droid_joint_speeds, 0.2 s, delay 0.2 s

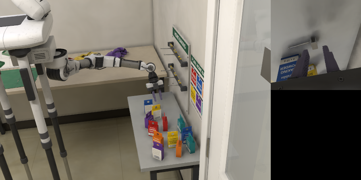R joints -60 77 97 70 -99 -68 82, 828 172 62, 13 -34 -93, 99 6 12, 31. Torso joints 672. Base. Camera 506 -1520 1093, 9 87 -48, 99 -14 -7

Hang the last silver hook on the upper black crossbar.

[0.04, -0.08, 0.02, -0.06, 0.05, 0.05, 0.02, 0.72, -0.001, 0.000, 0.000, 0.00]
